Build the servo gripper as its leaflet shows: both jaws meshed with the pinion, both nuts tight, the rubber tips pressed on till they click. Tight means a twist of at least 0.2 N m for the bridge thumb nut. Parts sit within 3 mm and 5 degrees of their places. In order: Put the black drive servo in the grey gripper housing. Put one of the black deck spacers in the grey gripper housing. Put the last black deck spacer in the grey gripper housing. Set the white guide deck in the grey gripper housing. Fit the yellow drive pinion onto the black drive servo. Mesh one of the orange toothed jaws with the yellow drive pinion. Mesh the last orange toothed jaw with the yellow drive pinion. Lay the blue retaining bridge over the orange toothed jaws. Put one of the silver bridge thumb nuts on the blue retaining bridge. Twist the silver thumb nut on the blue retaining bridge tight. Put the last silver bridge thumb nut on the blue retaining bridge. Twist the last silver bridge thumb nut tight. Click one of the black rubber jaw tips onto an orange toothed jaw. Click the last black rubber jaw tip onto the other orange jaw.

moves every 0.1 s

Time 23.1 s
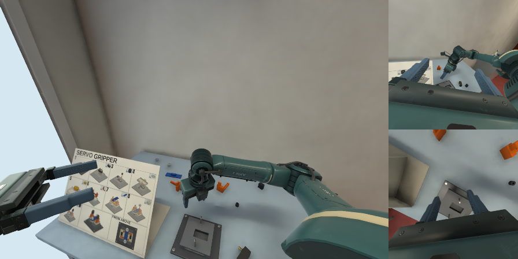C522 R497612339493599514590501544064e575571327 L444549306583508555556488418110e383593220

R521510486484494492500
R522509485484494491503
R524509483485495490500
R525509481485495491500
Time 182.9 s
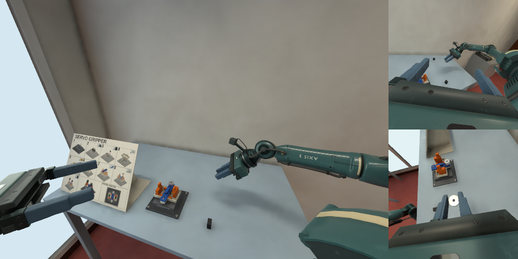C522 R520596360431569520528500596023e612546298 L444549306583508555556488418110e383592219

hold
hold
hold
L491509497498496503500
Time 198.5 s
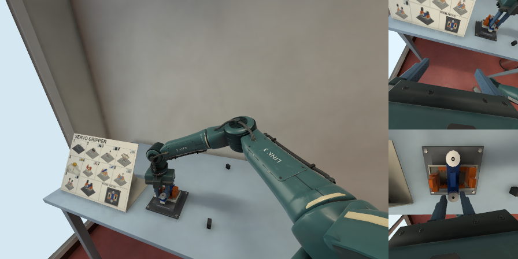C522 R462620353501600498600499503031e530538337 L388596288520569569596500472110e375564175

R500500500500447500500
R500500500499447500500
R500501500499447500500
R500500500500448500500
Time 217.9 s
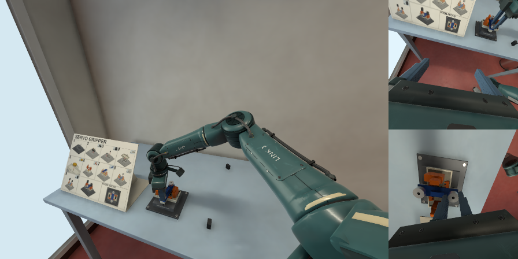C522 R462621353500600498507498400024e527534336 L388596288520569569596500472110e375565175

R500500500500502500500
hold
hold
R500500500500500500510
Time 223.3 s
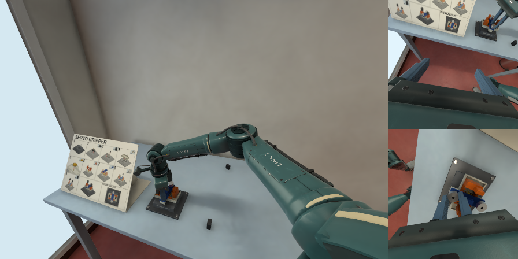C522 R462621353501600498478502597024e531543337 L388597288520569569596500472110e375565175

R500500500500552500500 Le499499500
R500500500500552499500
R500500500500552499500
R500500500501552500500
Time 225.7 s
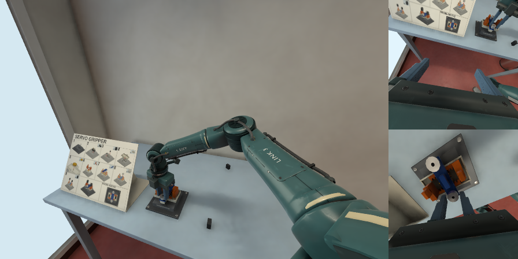C522 R462621353501600498590499456031e529537336 L388596288520569569596500472110e375564175

R500500500500446500500
R500500500500446500500
R500501500500445500500
R500500500499446500500e500501500
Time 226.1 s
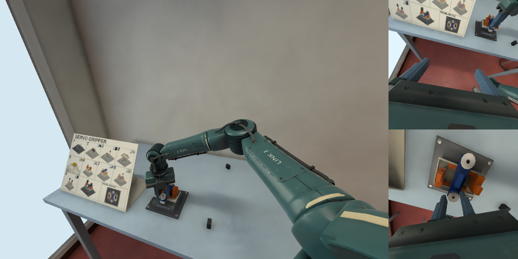C522 R462621352501600498593500538031e530540337 L388596288520569569596500472110e375564175

R500500500500446500500
R499500500500458500500
R500500500500480500500
hold
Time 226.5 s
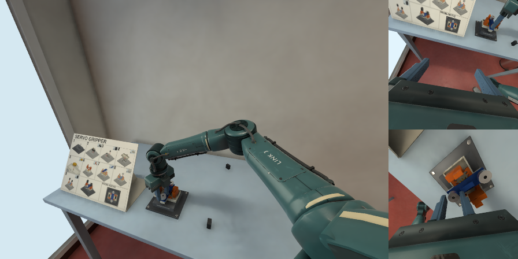C522 R462621353501600499564501577031e530540337 L388596288520569569596500472110e375564175

hold
R502486499
R505473498500500501503
R517473494503497504500
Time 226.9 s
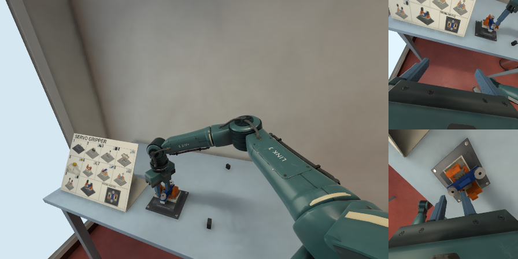C522 R463613352499600499564501577034e533537337 L388596288520569569596500472110e375564175

R531481490505495507500
R536489488507493510500
R534495488508491512504
R531498488508491513500
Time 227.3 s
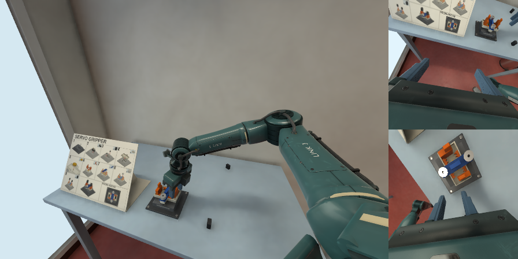C522 R479609347482598510554501584038e557533336 L388596288520569569596500472110e375564175

R530499488508491513500
R530499488507490514500
R530499488507490514505
R531503487506491514500
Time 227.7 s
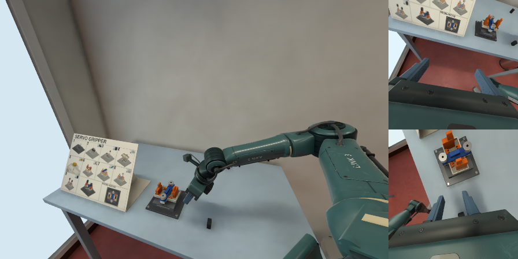C522 R492608342460590517541501591043e583538327 L388596288521569569596500472110e375564175

R531507486506491515500
R531513487505491514500
R530519488504492513503
R524523490503494510500
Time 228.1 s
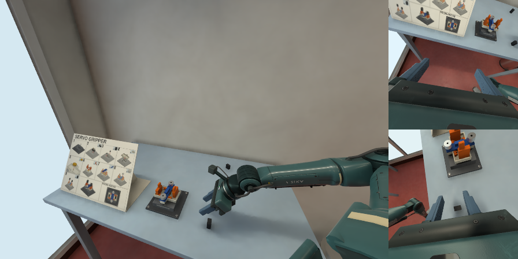C522 R506615337440578517529501596046e605547309 L388596288520569569596500472110e375564175

R518524492502496506500
R513522495501498503500
R509519497500499502500
R505514499
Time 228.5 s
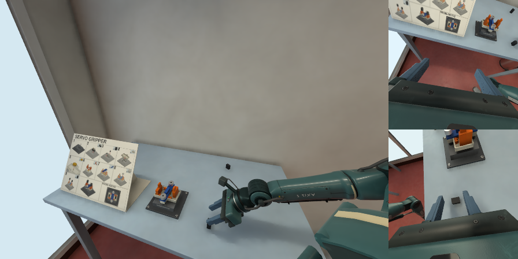C522 R511624335435575517526501597046e609549303 L388596288520569569596500472110e375564175

R503510499
R502507499
R502506499
hold
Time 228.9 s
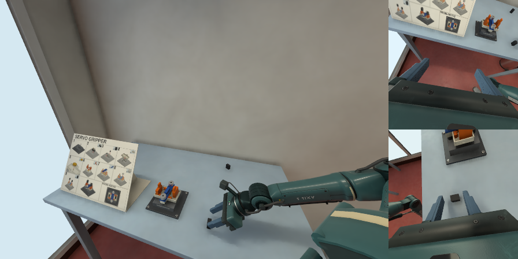C522 R512627334435575516526501596046e609549303 L388596288520569569596500472110e375564175

hold
hold
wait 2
R496506501
R494512502501499500500
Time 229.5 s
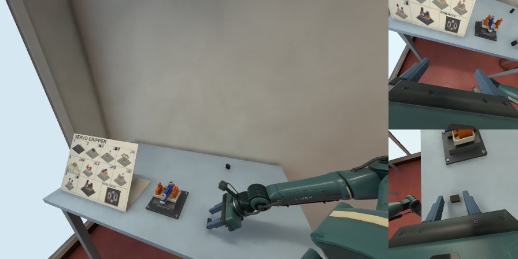C522 R510629335435575517526501597046e608549305 L388596288520569569596500472110e375564175

R495513502
R497512501
R498511501
R499510501
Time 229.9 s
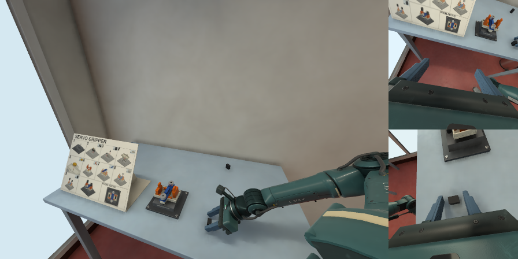C522 R509634335435575517526500597046e604550309 L388596288520569569596500472110e375564175

R499506500
hold
hold
R501500500500500500460
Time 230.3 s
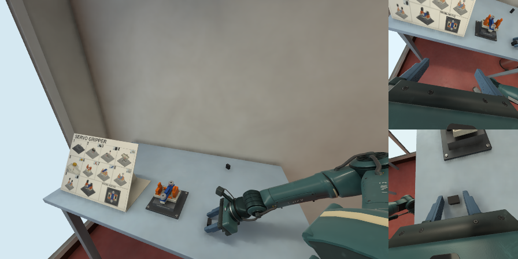C522 R509635335435574517525500597046e604550310 L388596288520569569596500472110e375564175

R501500500500500500460
R500500500500500500460
R500500500500500500464
hold
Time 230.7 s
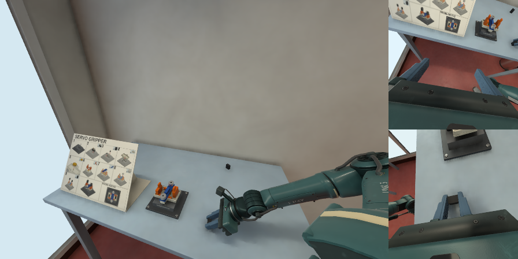C522 R509635335435574517525500597023e604550310 L388596288520569569596500472110e375564175

hold
R500499500
R500494501
R500488500
R499484499
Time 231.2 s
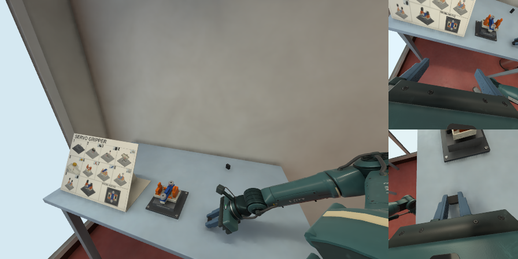C522 R509632335435574517525501597022e605550309 L388596288520569569596500472110e375564175

R499482500
R500488500
hold
hold
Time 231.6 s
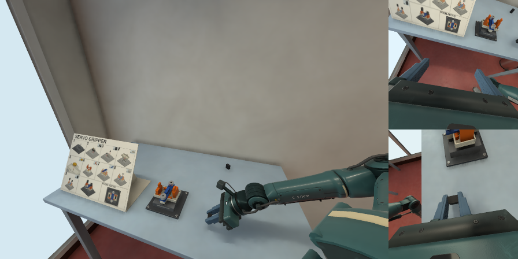C522 R509627335435574517525501597022e607549306 L388596288520569569596500472110e375564175

hold
hold
R490493507
R478485515500501500500
R470479521
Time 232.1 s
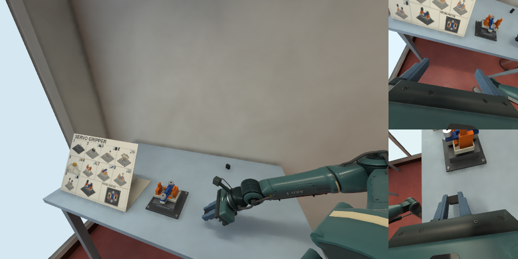C522 R504624338435574517526501597022e604549310 L388596288520569569596500472110e375564175

R467475523500502500500
R465473524
R465473524500502500500
R467475523
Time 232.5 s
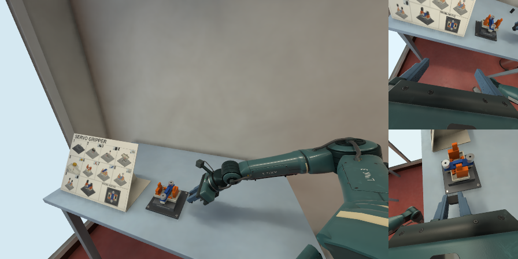C522 R489613348436575518528501596022e593546321 L388596288520569569596500472110e375564175

R469477521501502501500
R473481519
R477487516500501500500
R481493513
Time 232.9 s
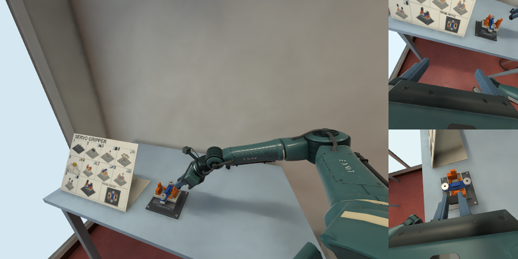C522 R477605357436574519530501595022e582543328 L388596288520569569596500472110e375564175

R485499510
R489504507
R493507505
R498507502
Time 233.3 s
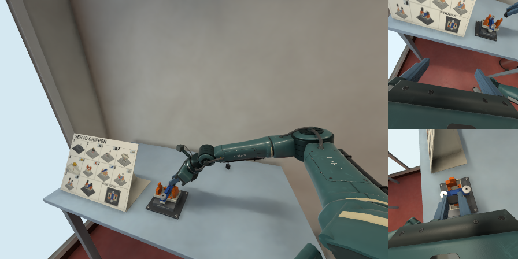C522 R471606360436574519530501595022e576543331 L388596288520569569596500472110e375564175

R500505500
R500503500
hold
hold
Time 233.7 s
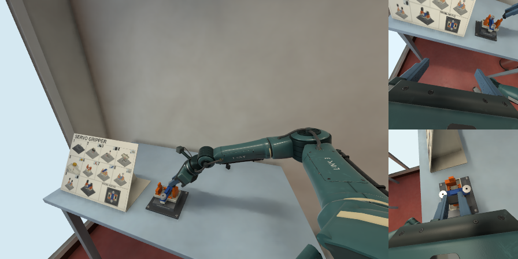C522 R471607360436574520530501595022e576544331 L388596288520569569596500472110e375564175

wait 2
R501502501
R501504501500499500500
R501506501
R500506500
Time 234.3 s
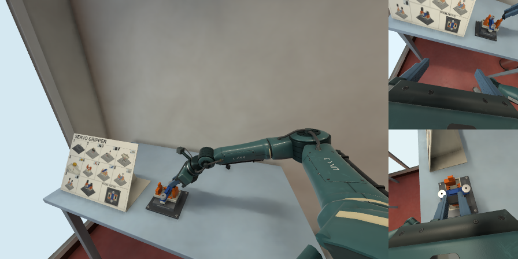C522 R472609361436574519530501596022e576545331 L388596288520569569596500472110e375564175

R500507499
R500507499
R500507500
R500507500
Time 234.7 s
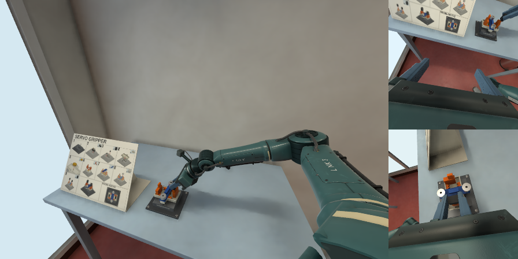C522 R472612361435574519529501596023e575546332 L388596288520569569596500472110e375564175

R500509500500500500500
R500511500
R500511500
R500511500
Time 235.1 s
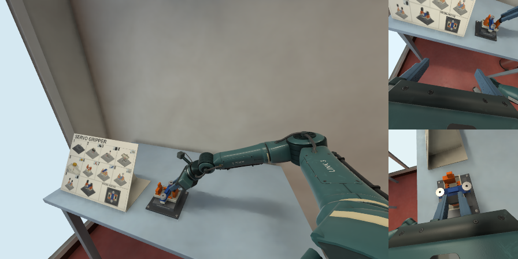C522 R471614361435573519529501596023e575547332 L388596288520569569596500472110e375564175

R500511500
hold
hold
R501506500
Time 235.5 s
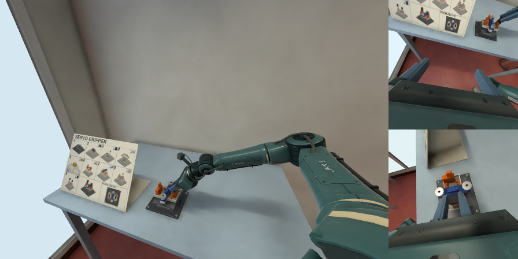C522 R471615361435573519529501596023e575548332 L388596288520569569596500472110e375564175

hold
R501504500
R501502500
R502499500
R502498500
R501497500500499500500
